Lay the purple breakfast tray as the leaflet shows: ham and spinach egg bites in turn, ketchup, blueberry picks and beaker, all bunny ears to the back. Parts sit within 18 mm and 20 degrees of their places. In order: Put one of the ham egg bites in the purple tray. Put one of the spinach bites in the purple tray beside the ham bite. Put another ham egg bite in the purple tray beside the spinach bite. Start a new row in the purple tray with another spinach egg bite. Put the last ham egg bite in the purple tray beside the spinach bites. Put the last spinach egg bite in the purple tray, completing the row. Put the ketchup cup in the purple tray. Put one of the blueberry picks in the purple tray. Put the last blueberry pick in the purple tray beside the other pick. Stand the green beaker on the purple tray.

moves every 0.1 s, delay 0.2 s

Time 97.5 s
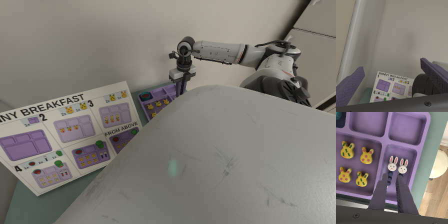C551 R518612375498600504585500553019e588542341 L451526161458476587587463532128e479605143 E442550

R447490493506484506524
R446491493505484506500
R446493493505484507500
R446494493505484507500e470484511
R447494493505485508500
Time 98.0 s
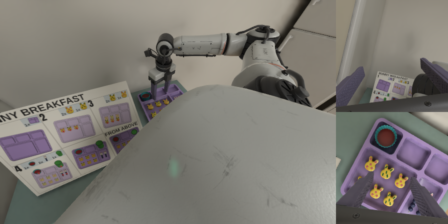C551 R490606371486598513566500575082e573535351 L451526161458476587587463532128e479605143 E442550

R447494493504485508500
R447497492504484508500
R447497493504484508500
R447498494503484508500
R447499493502484509500
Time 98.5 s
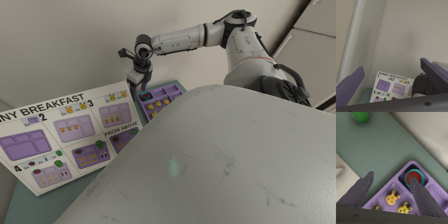C551 R460603367468594514540500592082e555527356 L451526161458476587587463532128e479605143 E442550

R447500493501484509500e468500502
R447502494501485509500e466500500
R450503494501486509500e467506499
R455503494501487508500e471510498
R465502496500489506500
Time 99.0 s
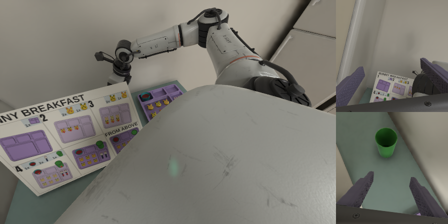C551 R430603362451587505511500599082e536527357 L451526161458476587587463532128e479606143 E442550

R477503498500493504500
R488502499500497503500
hold
hold
R501500501
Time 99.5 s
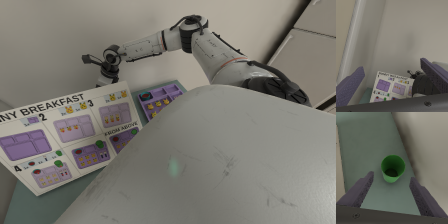C551 R413604360443582496494500600082e524530356 L451526161458476587587463532128e479605143 E442550

hold
hold
R490508499
R480517498
R478519498
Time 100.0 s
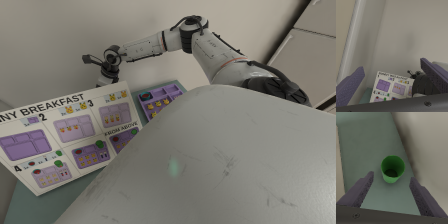C551 R413604360443582497494500600082e525531356 L451526161458476587587463532128e479605143 E442550

R482515499500500500473
R489510499
R494506500
hold
R499500500
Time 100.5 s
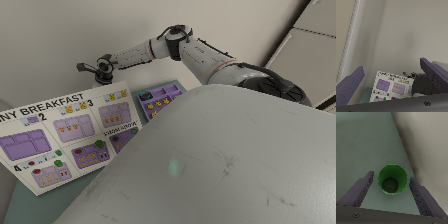C551 R404613359443582496494500600082e514536354 L451526161458476587587463532128e479605143 E442550

hold
hold
R500500500
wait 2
R500489500
R502478501
R510472504500503500500
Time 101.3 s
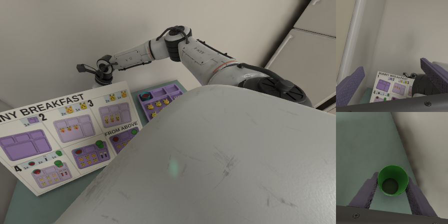C551 R403613359443582496494500600058e513536353 L451526161458476587587463532128e479605143 E442550

R520472508500506500500
R531479514500509500500
R541490518500512500500
R546495520500514500500e543489505
R548495521500515500500e543494503
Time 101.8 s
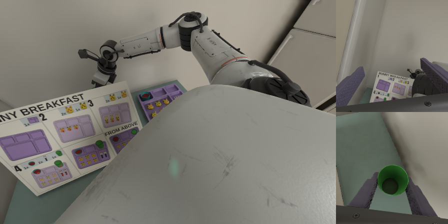C551 R414600364443582503505500600058e524529356 L451526161458476587587463532128e479605143 E442550

R549496521499515499500e544501501
R550498521499515499500e545505498
R550499521500515500500e544506495
R549499521500515500500
R549500522500515499500
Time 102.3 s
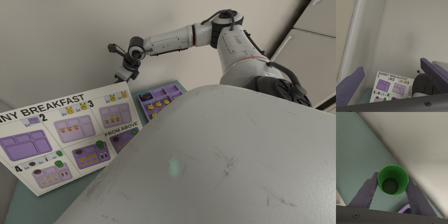C551 R441598376446582519533500594058e549527357 L451526161458476587587463532128e479605143 E442550

R549502522500516499500
R549503521500516500500
R549503521500515500500
R549504522500515499500
R549505522500515499500
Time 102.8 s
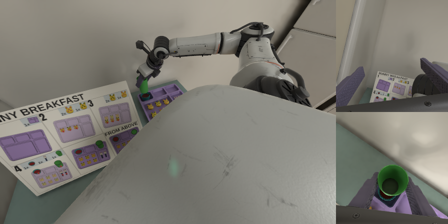C551 R469598388453581534560500580058e571534352 L451526161458476587587463532128e479605143 E442550

R549507521500515499500
R549508521500515500500e523513482
R546508520500514500500e521515482
R541508518500513500500
R532507514500510499500
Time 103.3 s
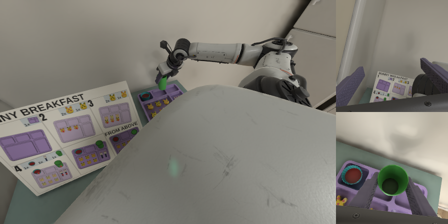C551 R496602400465582546580500560058e587542342 L451526161458476587587463532128e479605143 E442550

R523505510500507499500
R511503505500504500500
R503501502
hold
hold
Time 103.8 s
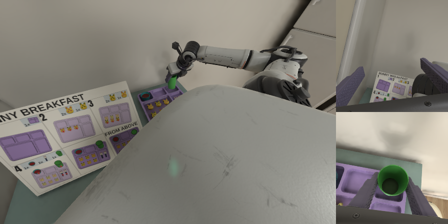C551 R508605405472582550587500548058e593546336 L451526161458476587587463532128e479605143 E442550

hold
hold
R500510500
R500518500
R500517500
R500511500500500500515
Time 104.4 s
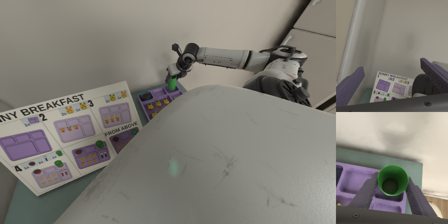C551 R509608406472582550587500548058e593545336 L451526161458476587587463532128e479605143 E442550

R500506500
R500503500
hold
hold
hold
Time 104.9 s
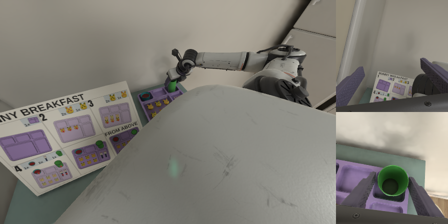C551 R509612406472582550587500548073e593545337 L451526161458476587587463532128e479605143 E442550

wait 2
R500489500
R500479500
R500476499e501505498
R500476498
R502470491499500499500
R505464481498500499507
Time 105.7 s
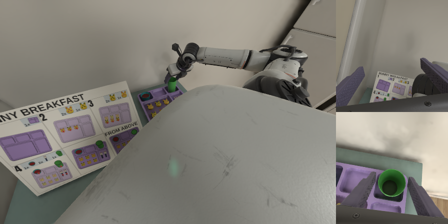C551 R508605405472582550587500548073e593546336 L451526161458476587587463532128e479605143 E442550

R508464470497500498500
R511469461495500497500
R512473455494500497500e505507493
R512475453494500497500e503507495
R511478455494500497500e501505498
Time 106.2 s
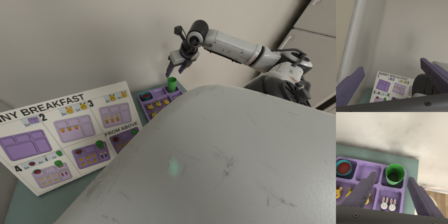C551 R512587393474585546587500549080e596547333 L451526161458476587587463532128e479605143 E442550

R511484459494500497500
R508490468496500497500
R506494478497500498500
R503497489
hold
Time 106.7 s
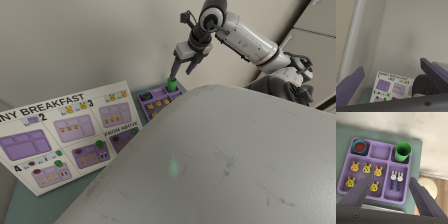C551 R518576370479590539587500549080e598550331 L451526161458476587587463532128e479605143 E442550

hold
hold
hold
hold
hold
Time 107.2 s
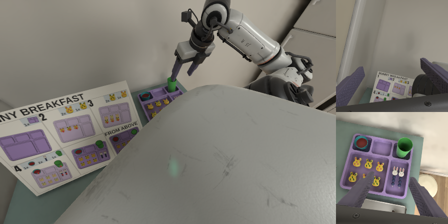C551 R519575368479590537587500549080e598550331 L451526161458476587587463532128e479605143 E442550

hold
hold
hold
hold
hold
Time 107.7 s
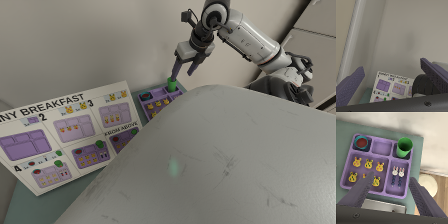C551 R519575368479590537587500549080e598550331 L451526161458476587587463532128e479605143 E442550

hold
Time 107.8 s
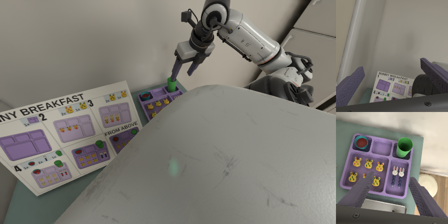C551 R519575368479590537587500549080e598550331 L451526161458476587587463532128e479605143 E442550

hold
hold
hold
hold
hold
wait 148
done
